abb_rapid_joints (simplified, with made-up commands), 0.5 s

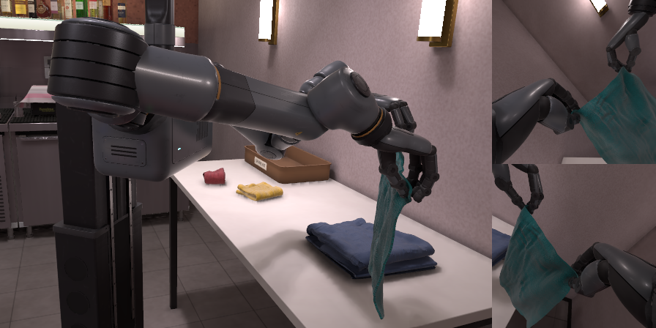R joints 78 86 -80 131 55 -35 58, 570 -109 1146, 18 20 -96, 85 46 25, 0, tips 15 43 122, 24 57 125, 6 58 124, -13 51 121. L joints 26 46 -20 136 33 -69 32, 556 101 1183, 41 -22 -89, -78 42 -46, 0, tips 17 -43 121, 24 -57 124, 6 -56 123, -13 -53 121. Torso joints 727. Base. Camera 506 -885 1367, -27 93 -25, 96 29 4
T_ROB_R: MoveAbsJ [78.4,85.7,-80.1,130.7,55.3,-34.7,58.1], v10, fine, tool0;
T_ROB_R: g_MoveTo 0.0;
T_ROB_R: Set_thumb [15.4,43.0,121.6];
T_ROB_R: Set_index [24.4,56.9,124.7];
T_ROB_R: Set_middle [5.6,57.5,124.3];
T_ROB_R: Set_ring [-12.9,51.3,121.2];
T_ROB_L: MoveAbsJ [25.5,45.5,-20.0,136.2,33.0,-68.6,32.0], v10, fine, tool0;
T_ROB_L: g_MoveTo 0.0;
T_ROB_L: Set_thumb [17.0,-42.8,121.1];
T_ROB_L: Set_index [24.4,-56.7,124.1];
T_ROB_L: Set_middle [5.6,-55.6,123.1];
T_ROB_L: Set_ring [-13.1,-53.2,121.4];
Set_torso [727.4];
Set_base [0.0,0.0,0.0];

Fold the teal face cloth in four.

T_ROB_R: MoveAbsJ [73.1,83.5,-76.4,134.5,30.1,-49.2,81.3], v50, fine, tool0;
T_ROB_R: Set_thumb [19.4,60.8,113.8];
T_ROB_R: Set_index [23.5,43.6,119.5];
T_ROB_R: Set_middle [5.6,51.4,121.6];
T_ROB_R: Set_ring [-13.0,51.2,121.2];
T_ROB_L: MoveAbsJ [29.3,42.3,-26.1,133.1,18.9,-76.0,42.3], v50, fine, tool0;
T_ROB_L: Set_thumb [19.8,-58.1,114.2];
T_ROB_L: Set_index [23.5,-45.5,119.1];
T_ROB_L: Set_middle [5.6,-51.6,121.1];
T_ROB_L: Set_ring [-13.1,-52.2,121.4];
